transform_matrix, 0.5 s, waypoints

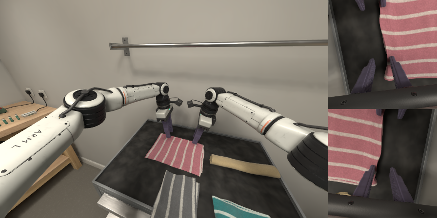R 626 -24 989, 6 17 -98, 100 -8 4, 37. L 634 119 989, 2 -18 -98, -100 8 -4, 37. Base. Head 15 28. Camera 158 24 1399, 85 23 -47, 26 -97 0
right matrix: 0.071 0.996 0.057 0.626 0.983 -0.080 0.167 -0.024 0.171 0.044 -0.984 0.989; gripper: 0.037
left matrix: -0.087 -0.996 0.025 0.634 -0.981 0.081 -0.178 0.119 0.175 -0.040 -0.984 0.989; gripper: 0.037
base: 0.000 0.000 0.000
head: 0.263 0.488

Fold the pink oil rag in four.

right matrix: 0.268 0.957 0.110 0.599 0.945 -0.283 0.162 -0.019 0.186 0.060 -0.981 1.021
left matrix: -0.307 -0.952 0.023 0.631 -0.944 0.301 -0.134 0.109 0.121 -0.062 -0.991 1.021
